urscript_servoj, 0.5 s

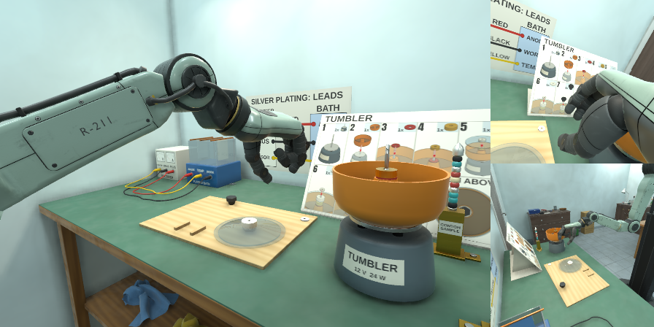R joints -1 6 106 1 -52 20, 701 41 163, 42 22 -88, 90 -26 36, 37, tips 19 28 149, 31 84 150, 8 84 150, -14 48 80. Torso joints 756. Camera 334 -336 272, 59 79 -18, 79 -61 -4
servoj([-0.0096, 0.1104, 1.8539, 0.0134, -0.9046, 0.3444])
rq_move(174)
set_thumb([0.019, 0.028, 0.149])
set_index([0.031, 0.084, 0.150])
set_middle([0.008, 0.084, 0.150])
set_ring([-0.014, 0.048, 0.080])
set_torso([0.756])

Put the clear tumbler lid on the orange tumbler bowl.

servoj([-0.0574, 0.2671, 1.6960, 0.1932, -1.2307, -0.1237])
set_index([0.031, 0.085, 0.150])
set_ring([-0.014, 0.048, 0.079])
